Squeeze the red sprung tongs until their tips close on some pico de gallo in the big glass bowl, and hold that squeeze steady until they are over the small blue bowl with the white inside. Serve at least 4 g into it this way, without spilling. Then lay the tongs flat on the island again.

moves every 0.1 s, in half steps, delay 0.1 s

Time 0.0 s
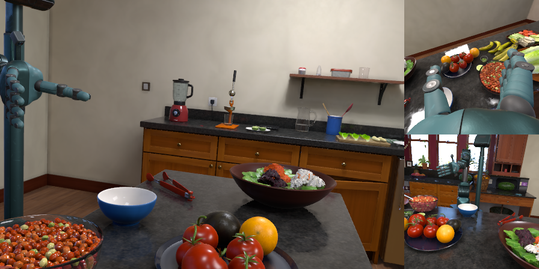C509 R423516432582524449445513418126t500424645i535574647m512574647r488574647l465574647

hold
R517502496503500503500t500503500i500496500m500496500r500496500l500496500
R541504487506502508500t500507500i500493500m500493500r500493500l500493500
R569506479511502515500t500510500i500490500m500490500r500490500l500490500
R587506476515504520500t500510500i500490500m500490500r500490500l500490500
R601508475516504521500t500509499i500490499m500490499r500490499l500490499
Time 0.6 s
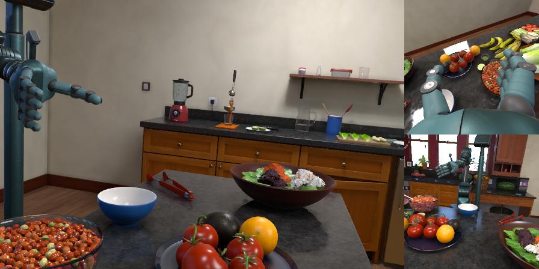C509 R433517429580532449443514419115t500432645i535565647m512565647r488565647l465565647

R609510478516504521500t500508499i500489499m500489499r500489499l500489499
R612512483518502520500t500506500i500489500m500489500r500489500l500489500
R614514490516502518500t500506499i500489500m500489500r500489500l500489500
R615518499515504520500t500507499i500489500m500489500r500489500l500489500
R613520510516504521500t500509499i500495500m500495500r500495500l500495500
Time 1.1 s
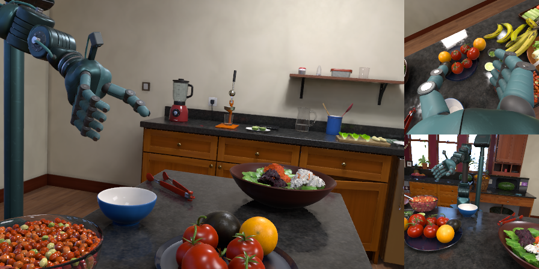C509 R461521425570554453438514423089t500441645i535548647m512548647r488548647l465548647

R612524525518504522500t500510500i500495500m500495500r500495500l500495500
R607526534518504522500t500510500i500496500m500496500r500496500l500496500
R599530550518504522500t500505500i500499500m500499500r500499500l500499500
R591532562518504522500t500507500i500496500m500496500r500496500l500496500
R578534575518504522500t500501500i500499500m500499500r500499500l500499500
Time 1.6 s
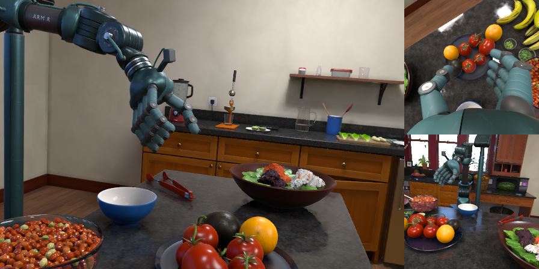C509 R488528434555574461432513428073t500451645i535542646m512542646r488542646l465542646

R567536586519502521500t500503500
R552536594518502520500t500504500
R541538598516504518500t500506500i500498500m500498500r500498500l500498500
R528540601515504520500t500514499i500494500m500494500r500494500l500494500
R517540605514502517500t500502500i500501500m500501500r500501500l500501500
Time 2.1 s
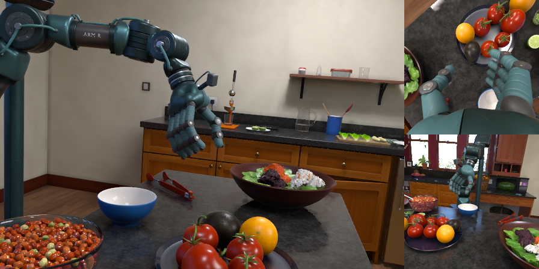C509 R502538458538588472427510432067t500456645i535540647m512540647r488540647l465540647

R509540609514502517500i500502500m500502500r500502500l500502500
R500538607513502516500
R495542607513502516500
R486538605511502515500
R482540604511502515500
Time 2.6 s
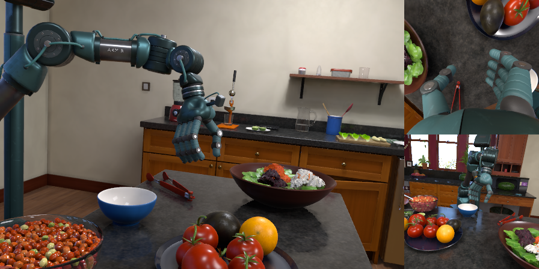C509 R502548486524595482425507435065t500458645i535541647m512541647r488541647l465541647

R477538603511502515500
R471540601513502513500
R469538601511502512500
R464538600511502512500
R461540600511502512500
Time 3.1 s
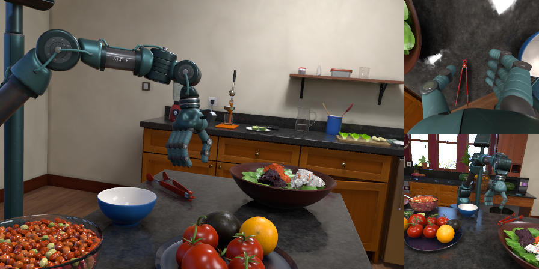C509 R495559513513599490423503437066t500457645i535541647m512541647r488541647l465541647

R457538597510502510500
R456538591510502510500
R458534585510500510500
R466530570508500509500
R470524555506500508500
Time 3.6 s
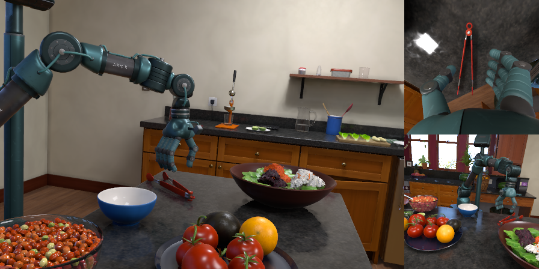C509 R484568537503600497422501438066t500457645i535541647m512541647r488541647l465541647

R477518541
R487510525503500503500
hold
hold
hold
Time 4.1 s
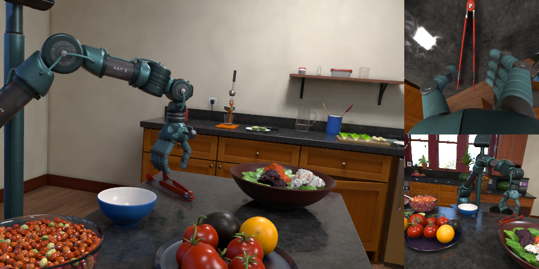C509 R479572544500600500421500438066t500457645i535541647m512541647r488541647l465541647

R500500500
R502506501
R502528507
R501550514502500501500
R502562517
R503562515
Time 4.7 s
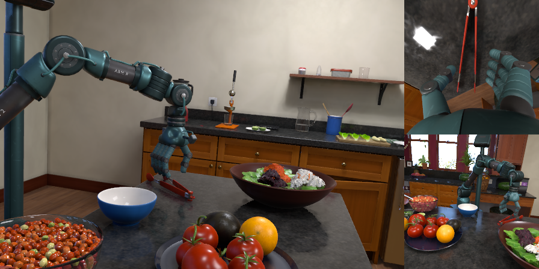C509 R480577546500600500421500438066t500457645i535541647m512541647r488541647l465541647

R503550515
R501534511
R501518506
hold
hold
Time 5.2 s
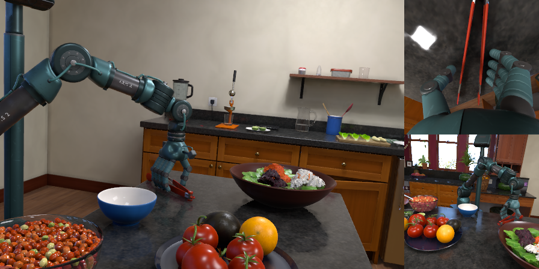C509 R480588549499600500421500438066t500457645i535541647m512541647r488541647l465541647

R500498500502500501500t500500499
Rt500504500i500496500m500496500r500496500l500496500
Rt500507500i500493500m500493500r500493500l500493500
Rt500510500i500490500m500490500r500490500l500490500
Rt500512500i500488500m500488500r500488500l500488500
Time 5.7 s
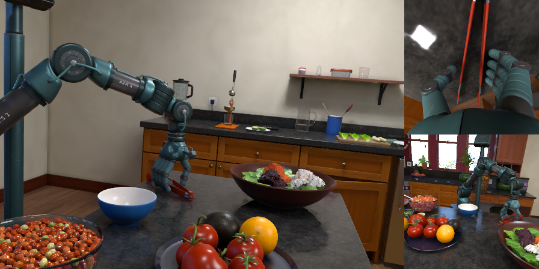C509 R480588549499600501421500438061t500459644i535538647m512538647r488538647l465538647

Rt500512500i500488500m500488500r500488500l500488500
Rt500502500i500499500m500499500r500499500l500499500
Rt500504499i500501500m500501500r500501500l500501500
Rt500509497i500499499m500499499r500499499l500499499
Rt500515496i500495499m500495499r500495499l500495499
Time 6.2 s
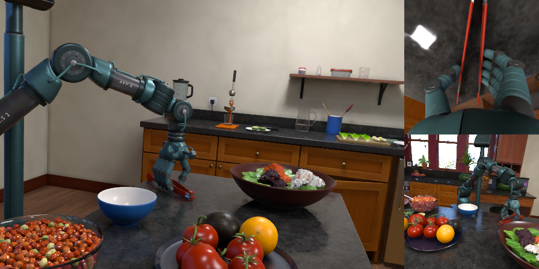C509 R480588549499600501421500438043t500468644i535529647m512529647r488529647l465529647

hold
Rt500513497i500492499m500492499r500492499l500492499
Rt500511497i500491498m500491498r500492498l500492498
Ri500490498m500491498r500492498l500494499
Rt500509498m500493499r500494499l500495500
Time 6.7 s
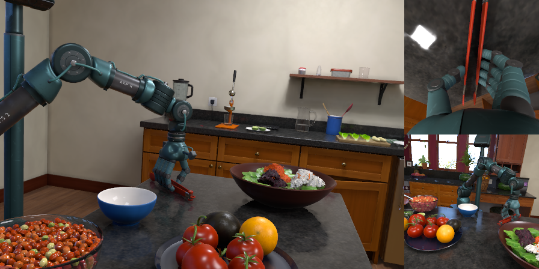C509 R480588549499600501421500438025t500479642i535523646m512522646r488522645l465521645

Rt500507499
Rt500504500i500495500
Rt500501500i500498500m500498500r500499500l500499500
Rt500500501r500500501
Rt500499501i500499500m500499501l500501501
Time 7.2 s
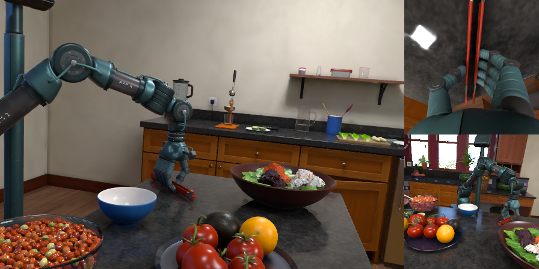C509 R480588549499600501421500438021t500480643i535520646m512519646r488519645l465518646

Rt500499501r500500501l500502501
Rt500499500i500499500m500499500
R501492498m500499499r500501500
R501480498
R502470494500498497500m500499500
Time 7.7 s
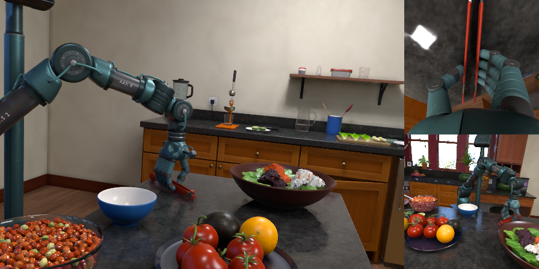C509 R480587549499600501421500438028t500475645i535521647m512521647r488521647l465520647

R503464487500496497500t500502500i500499500m500499500
R508458475499494494500
R512452460500492490500
R515442445499488486500
R518436432498486483500m500499500
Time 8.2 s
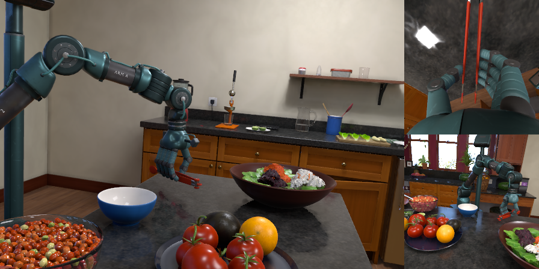C509 R482576542505600501425504434030t500473645i535522647m512521647r488522647l465521647

R518432422497484482500
R518434412497484482500
R518438409497484482500
R518440403497484482500
R516444402496486483500
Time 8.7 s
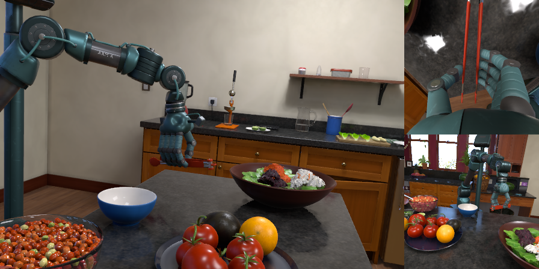C509 R488560521521598501436514424030t500473645i535522647m512522647r488522647l465521647

R513448399496486483500
R511452398496486483500i500499500
R510452397494486485500
R510456397494488485500
R507458394494488485500
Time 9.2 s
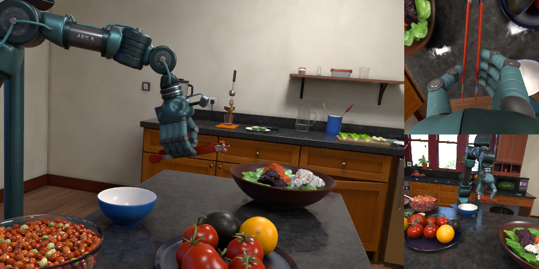C509 R491547494534594501449519416030t500473645i535522647m512522647r488522647l465521647

R502462393494488485500
R502464390493488484500
R501466392493488484500
R498468392493488484500
R495470390493486484500
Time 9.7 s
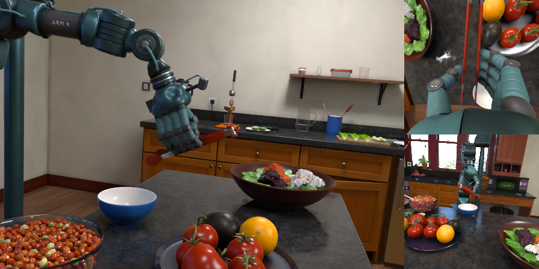C509 R493537466547588500462521410030t500473645i535522647m512522647r488522647l465521647

R491472389493486484500
R487474390491488482500
R484476391491488482500
R477480390490488484500
R472484389488488483500
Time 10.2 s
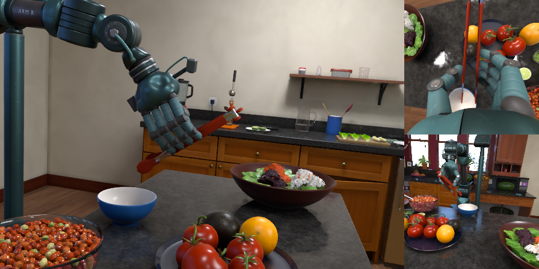C509 R490530437560580501476519405030t500473645i535522647m512522647r488522647l465521647

R466486394488488480500
R458490393488488480500
R449494398488488480500
R441498402485488480500
R430504412485488480500
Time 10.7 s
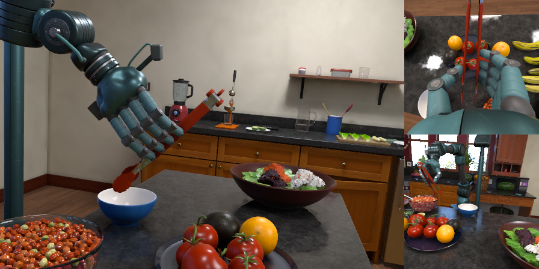C509 R480527410573568500490511401030t500473645i535522647m512522647r488522647l465521647

R423510424485488480500
R425518441487490481500
R432526460490492487500
R448532478494494492500
R466532490
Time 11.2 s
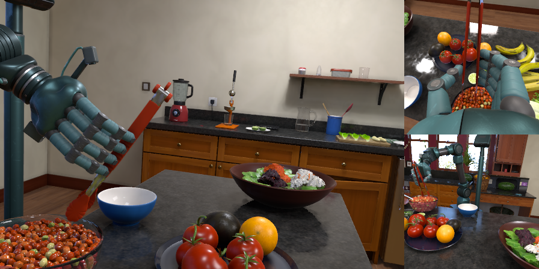C509 R462531394583556500500501400030t500473645i535522647m512522647r488522647l465521647

R484524497500500500500
R494512501
hold
hold
hold
R500502500
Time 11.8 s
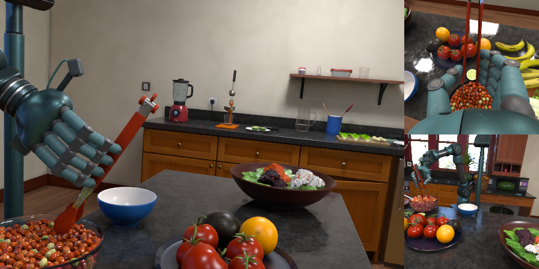C509 R458536393583555500500500400030t500473645i535522647m512522647r488522647l465521647

R497506500
R496508499
R494508498
R496510499
R494510501
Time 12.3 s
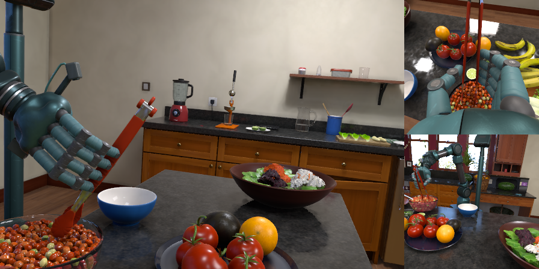C509 R458537393583555500500500400030t500473645i535522647m512522647r488522647l465521647

R494508501
R494508498
R496508499
R496510499
R494508501
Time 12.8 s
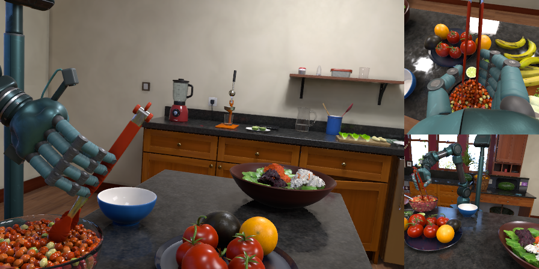C509 R456540393583555500500500400030t500473645i535522647m512522647r488522647l465521647

R494510501
R494510501
R496510499
R496508499
R496508499
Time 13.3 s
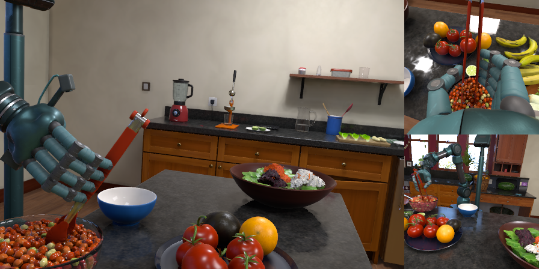C509 R455542393583555500500500400030t500473645i535522647m512522647r488522647l465521647

R494510501
R493510499
R493510499
R494508498
R496508499
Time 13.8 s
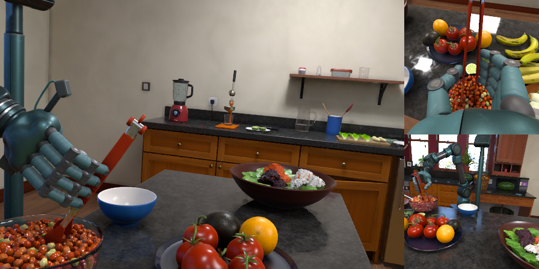C509 R454544393583555500500500400030t500473645i535522647m512522647r488522647l465521647

R496510499
R494510501
R493510499
R494510501
R496510499
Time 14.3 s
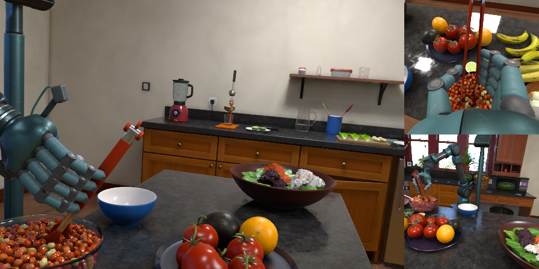C509 R452546392583555500500500400030t500473645i535523647m512522647r488522647l465521647

R496508499
R494508498
R494510501
R494510501
hold
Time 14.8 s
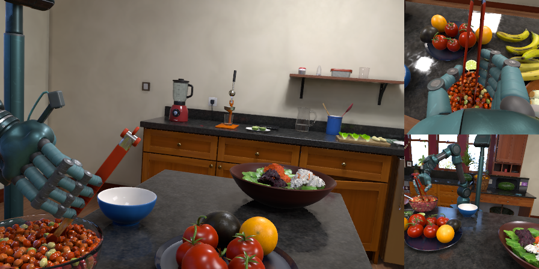C509 R451549392583555500500500400030t500473645i535523647m512522647r488522647l465521647

hold
hold
hold
hold
hold
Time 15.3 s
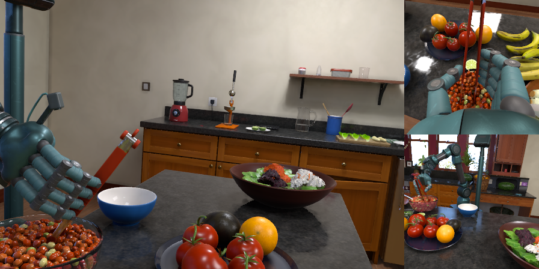C509 R451549392583555500500500400030t500473645i535523647m512522647r488522647l465521647

Rt500504499i500497499
Rt500508498i500496499m500497499r500497500l500498500
Rt500514496i500493498m500495498r500495499l500496499
Rt500519493i500491497m500493497r500493498l500494498
Rm500493498
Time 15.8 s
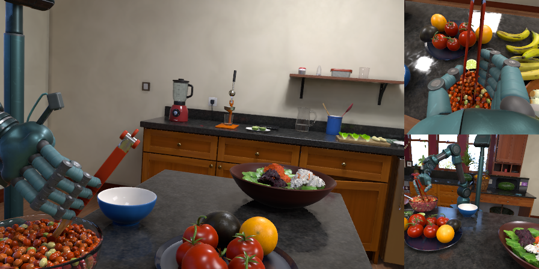C509 R451549392583556500500500400027t500476645i535522647m512521647r488520647l465519647

Rt500516494i500491497m500493498l500495498
Rm500493498r500494499
Ri500491497l500496499
Rr500495499
hold
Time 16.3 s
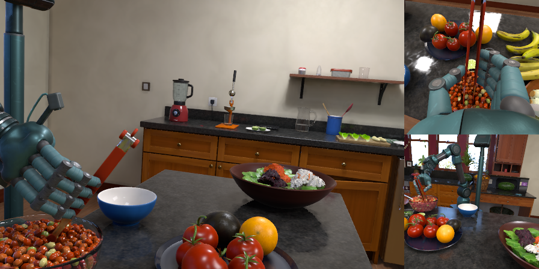C509 R451549392583556500500500400021t500479643i535521646m512519646r488518646l465517645

hold
hold
hold
hold
hold
